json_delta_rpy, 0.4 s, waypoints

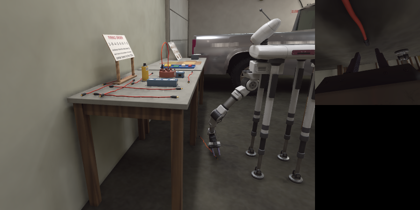R 454 -18 45, -27 70 -66, -93 -37 -1, 44. Base. Camera 537 1730 1102, 26 -92 -31, -97 -26 -3

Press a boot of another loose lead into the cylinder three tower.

{"arm": {"position": {"x": -2.4, "y": -6.9, "z": -25.6}, "rotation": {"roll": 0.2, "pitch": 0.0, "yaw": 0.2}, "grip": 0.26}, "base": {"forward": 0.1, "left": 0.2, "turn_left": 0.0}}
